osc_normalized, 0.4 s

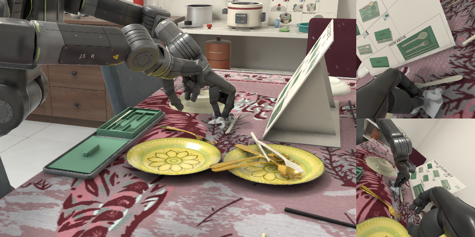R 460 -254 888, 21 27 -94, 58 74 34, 25, tips 15 27 124, 24 67 125, 6 67 125, -10 40 66, -22 39 60. L 561 -12 768, 0 0 -100, -99 -16 0, 0, tips 17 -40 126, 25 -50 126, 5 -46 125, -10 -43 56, -22 -42 51. Base. Camera 479 -1302 1197, -3 95 -32, 100 3 -1

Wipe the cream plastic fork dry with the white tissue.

[0.000, 0.000, 0.000, 0.000, 0.000, 0.000, 0.48, 0.000, 0.000, 0.000, 0.000, 0.000, 0.000, 0.000, 0.000, 0.000, 0.000, 0.000, 0.000, 0.000, 0.000, 0.000, -0.033, 0.174, 0.010, 0.000, 0.000, 0.000, 1.00, 0.000, 0.000, 0.000, 0.000, 0.000, 0.000, 0.000, 0.000, 0.000, 0.000, 0.000, 0.000, 0.000, 0.000, 0.000, 0.000, 0.000, 0.000]
